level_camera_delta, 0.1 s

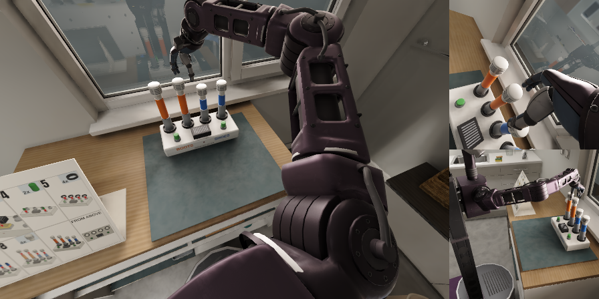R -139 276 538, -1 100 -1, -77 0 64, 66, tips 12 0 104, 20 79 106, 6 78 105, -9 33 52, -18 33 48. Base. Head -37 51. Camera 588, 0 79 61, 100 0 0

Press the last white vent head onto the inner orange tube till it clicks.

R554485480500504499499t500500500i500500500m500500500r500500502l500500501 B500500500
